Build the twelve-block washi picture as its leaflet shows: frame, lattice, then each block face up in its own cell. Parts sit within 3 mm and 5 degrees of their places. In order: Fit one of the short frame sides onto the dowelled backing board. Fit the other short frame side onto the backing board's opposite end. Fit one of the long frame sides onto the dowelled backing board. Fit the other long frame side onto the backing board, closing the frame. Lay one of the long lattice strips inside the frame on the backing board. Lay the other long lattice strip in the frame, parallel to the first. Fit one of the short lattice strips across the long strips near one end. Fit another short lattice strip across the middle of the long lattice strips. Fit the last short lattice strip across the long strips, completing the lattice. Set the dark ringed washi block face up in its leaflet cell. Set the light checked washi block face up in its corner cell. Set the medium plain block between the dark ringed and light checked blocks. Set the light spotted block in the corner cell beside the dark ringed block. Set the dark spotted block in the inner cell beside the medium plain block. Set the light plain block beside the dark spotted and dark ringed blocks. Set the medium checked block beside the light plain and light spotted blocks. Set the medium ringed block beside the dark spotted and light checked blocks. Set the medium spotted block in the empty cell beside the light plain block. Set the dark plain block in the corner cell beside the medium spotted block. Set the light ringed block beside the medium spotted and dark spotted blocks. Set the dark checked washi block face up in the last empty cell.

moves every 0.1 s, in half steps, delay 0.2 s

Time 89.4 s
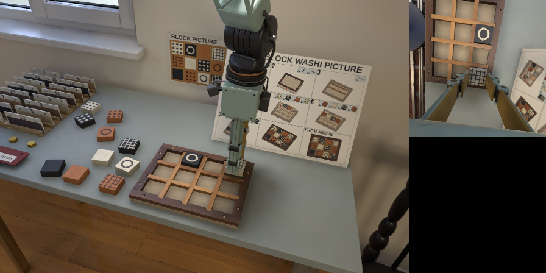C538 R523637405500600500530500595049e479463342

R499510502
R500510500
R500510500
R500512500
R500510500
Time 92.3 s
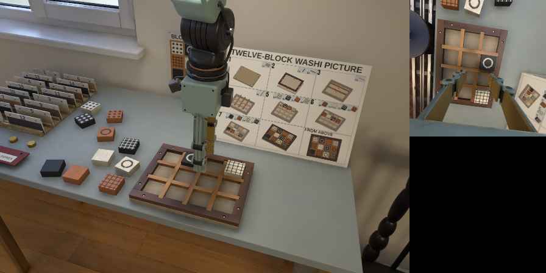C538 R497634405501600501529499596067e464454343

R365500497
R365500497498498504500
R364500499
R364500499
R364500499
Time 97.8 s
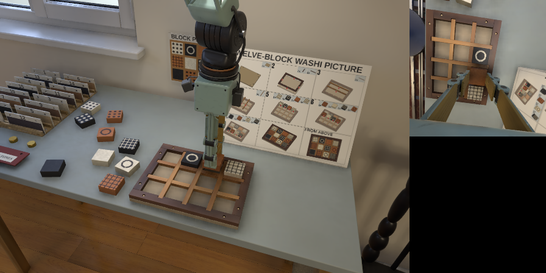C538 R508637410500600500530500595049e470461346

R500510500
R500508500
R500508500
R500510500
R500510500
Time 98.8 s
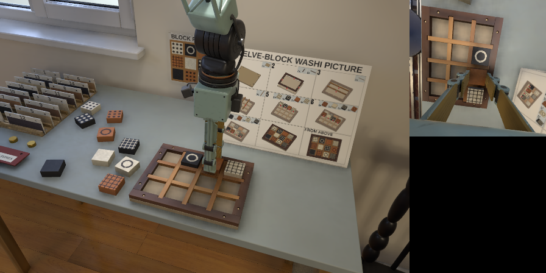C538 R507641410500600500530500595049e471463348

R500500500
hold
hold
hold
R500500500500500500510
R500500500500500500508
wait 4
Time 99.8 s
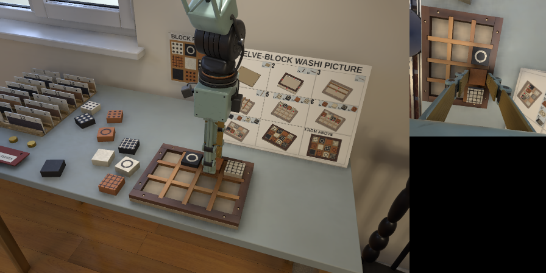C538 R507641410500600500530500595057e471463348

R500496500
R500484500
R496474504
R485470512
R467476526500502500510
R440484544
R417490561500502500500
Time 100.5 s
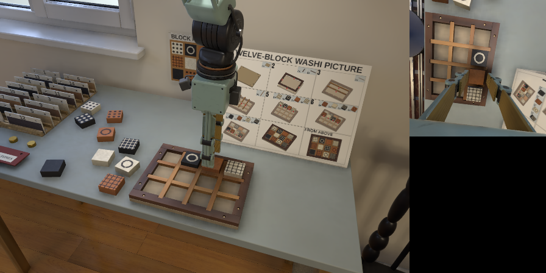C538 R505636412500600500530500595057e469460346

R402496574500504500500
R397500580
R392502580499504502500
R391502582501504503500
R394500581502504501500
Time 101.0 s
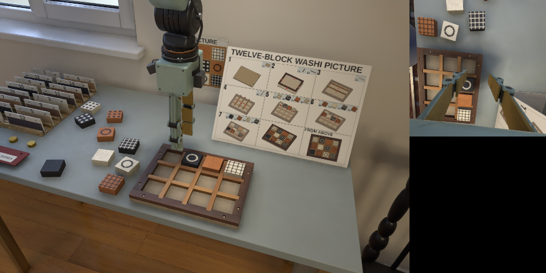C538 R482634429501600500533500594067e455461354

R394500581
R392502580504504502500
R392500580
R394498581503504504500
R394502581503504504500
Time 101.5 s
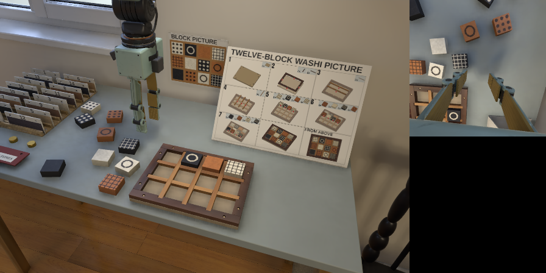C538 R454634449501600499537501593067e437468365

R394502581504504502500
R392500580504504502500
R393500583
R395504579504504502500
R398504578
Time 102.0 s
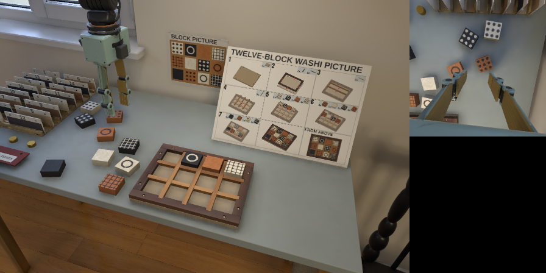C538 R426634470501600499540501592067e420478375

R405506573504504502500
R419510562
R440514548504502502500
R463518528
R484520514
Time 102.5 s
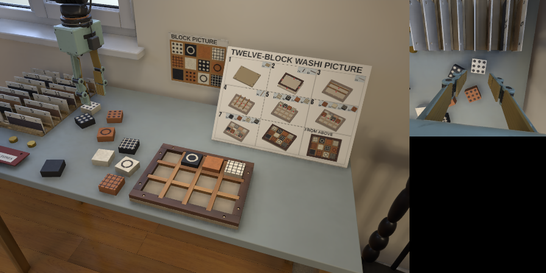C538 R402635487501600498542501591067e404494384

R495512506
hold
hold
hold
R499512493
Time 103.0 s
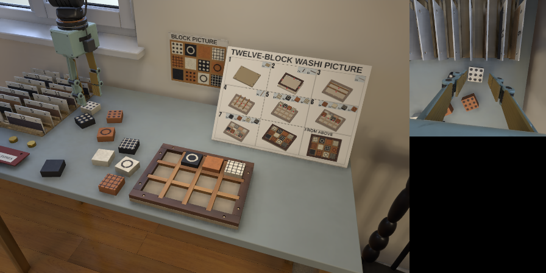C538 R398638490500600500543500590067e401500386

R496524489500498500500
R496532491
R497526496
R499518497
R500510500500500500460
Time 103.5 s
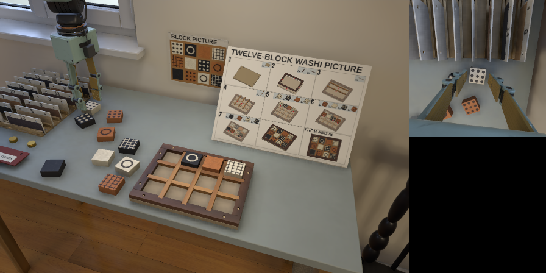C538 R398643489500600500542500591067e401500386

R500504500502500501460
R500500500502500501460
R500498500500500500460
R500500500500500500490
R500502500500500500490
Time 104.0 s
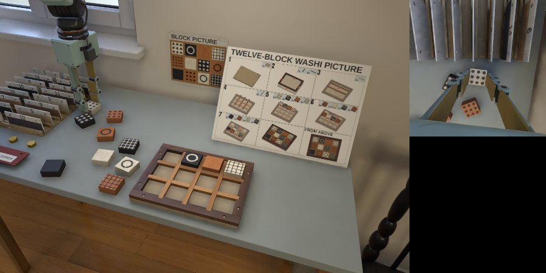C538 R398644489500600501542500591049e401501386

R500496500500500500490
R500484500
R502468496
R513450488
R528446476
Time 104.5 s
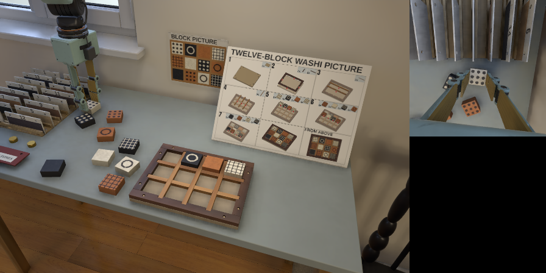C538 R398643489500600500542500591049e401500386

R555454454497498501500
R579470432497496501500
R596486416497494501500
R600492409
R602498408496496500500
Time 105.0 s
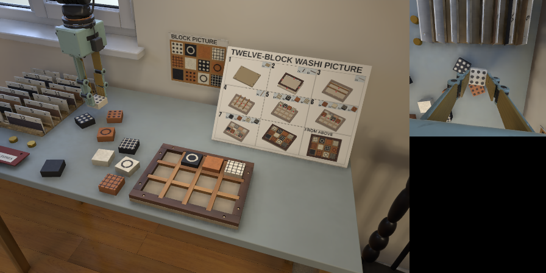C538 R408633480500600501541499591049e407485379

R601500410496496500500
R601498410496494498500
R601498410
R602498408495496497500
R603500411495494497500
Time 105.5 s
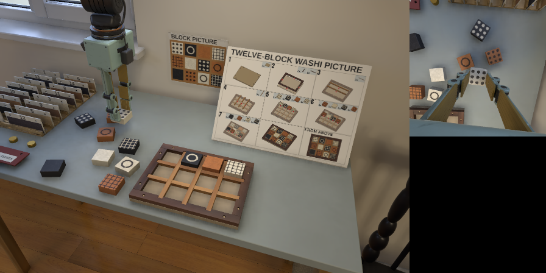C538 R437632455499600502536498593049e424469368

R601502410
R601500410496496498500
R597502415496496498500
R588504423496496498500
R571510439496496498500
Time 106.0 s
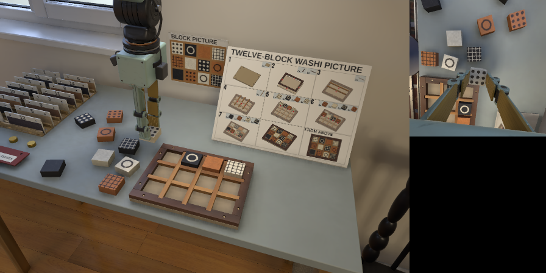C538 R460632434499600502533499595049e440459357

R552516455
R531522475
R512524490
R501518498
hold
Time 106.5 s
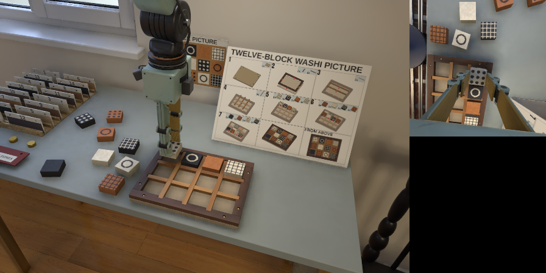C538 R477635419499600501530499595049e452457351

hold
hold
hold
R501502503
R501506503
R502508501
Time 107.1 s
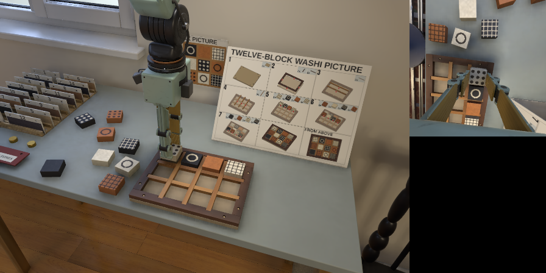C538 R477637419500600500530500595049e452458353

R500510500
R500510500
R500510500
R500510500
R500510500
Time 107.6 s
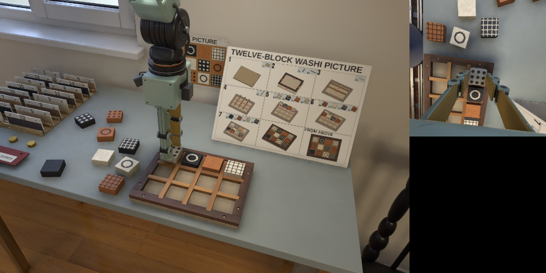C538 R477639420500600500530500595049e452460354

R500510500
R500508500
R500506500
hold
hold
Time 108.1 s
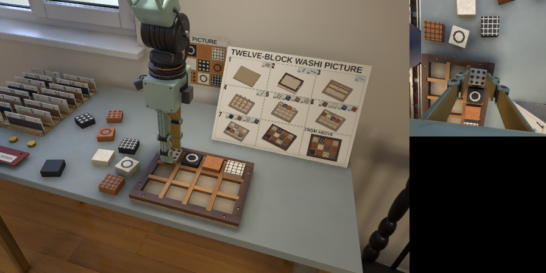C538 R477641420500600500530500595049e453461355

R500500500
hold
hold
hold
R500500500500500500510
R500500500500500500508
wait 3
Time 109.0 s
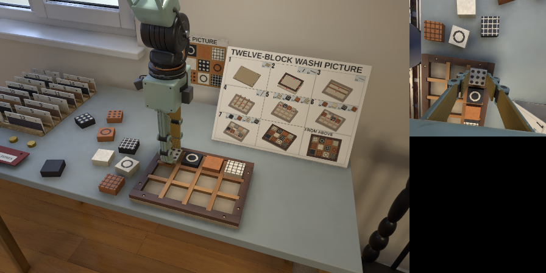C538 R477641420500600500530500595049e453461355

hold
R500496500
R500484500
R496472503
R484468510500502500500
R466474523500506500510
R440482539500512500500
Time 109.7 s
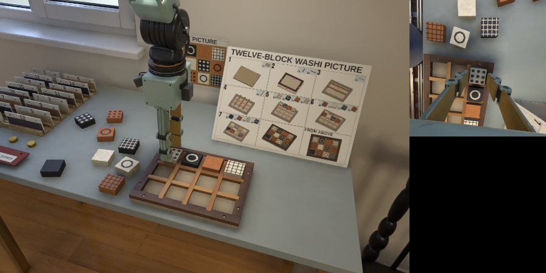C538 R477639419500600500530500595057e452459353

R415490553498516499500
R398496565498518499500
R390500572500520500500
R388500571502520501500
R386502570502520501500
